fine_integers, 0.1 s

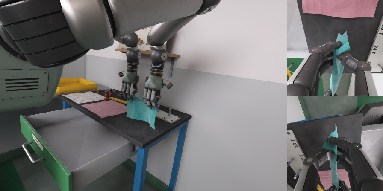R 536 -146 929, -1 0 -100, -100 5 1, 0, tips 0 -8 146, 23 -5 144, 0 8 149, -23 -3 145. L 547 24 922, -1 1 -100, 100 -6 -1, 0, tips 0 10 141, 23 6 143, 0 -7 146, -23 0 144. Base. Camera -30 -536 1153, 76 60 -25, 64 -76 11
53635,-14608,92928,21570,-22763,-142,0,0,-794,14573,2303,-496,14353,0,834,14889,-2303,-343,14526,54724,2357,92234,-22816,-21407,-10,0,0,1006,14121,2303,632,14340,0,-727,14550,-2303,-36,14411,0,0,0

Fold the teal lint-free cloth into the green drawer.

53610,-14749,93045,21523,-22776,-137,0,0,734,13852,2303,-564,14394,0,-467,14383,-2303,-691,14411,54607,2360,92360,-22791,-21404,7,18,0,821,14091,2303,686,14312,0,-343,14396,-2303,110,14336,25,-9,-3
